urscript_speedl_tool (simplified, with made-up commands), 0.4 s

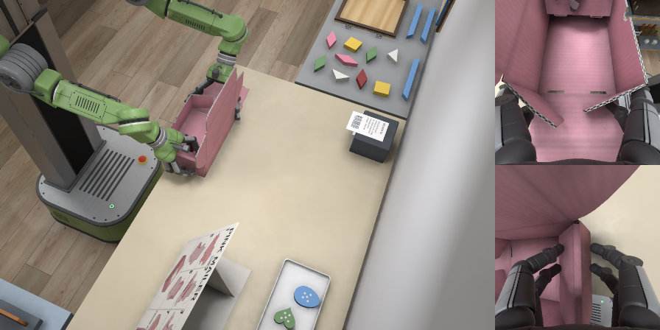R -141 1135 725, 48 87 10, -36 30 -88, 38, tips 18 -27 147, 18 27 146, -18 28 146, -18 -35 147. L -82 1153 935, -26 76 -60, -92 -1 38, 126, tips 19 85 142, 18 -90 139, -18 -65 143, -18 54 144. Base. Camera 1179, 2 85 53, 100 -2 0

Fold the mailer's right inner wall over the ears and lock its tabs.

right: speedl(in_tool([-0.011, -0.005, 0.019, -0.94, -0.01, -0.40]), a=5)
right: rq_move(233)
right: set_thumb([0.000, 0.027, -0.008])
right: set_index([0.000, -0.033, -0.010])
right: set_middle([0.000, -0.032, -0.010])
right: set_ring([0.000, 0.046, -0.010])
left: speedl(in_tool([0.000, 0.000, 0.000, 0.00, 0.00, 0.00]), a=5)
left: rq_move(0)
left: set_thumb([0.000, 0.000, 0.000])
left: set_index([0.000, 0.000, 0.000])
left: set_middle([0.000, 0.000, 0.000])
left: set_ring([0.000, 0.000, 0.000])
set_base([0.000, 0.000, 0.000])
